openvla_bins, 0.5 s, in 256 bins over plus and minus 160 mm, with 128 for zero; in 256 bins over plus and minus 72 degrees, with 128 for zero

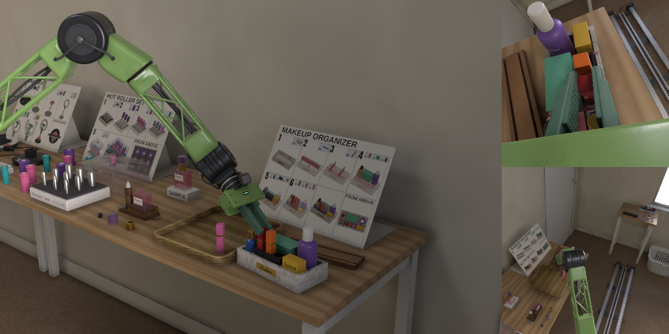R 38 167 1559, 55 74 -39, -73 20 -65, 18. Base. Camera 745, 0 -95 -31

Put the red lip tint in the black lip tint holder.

128 128 128 128 127 128 68 128 128 128
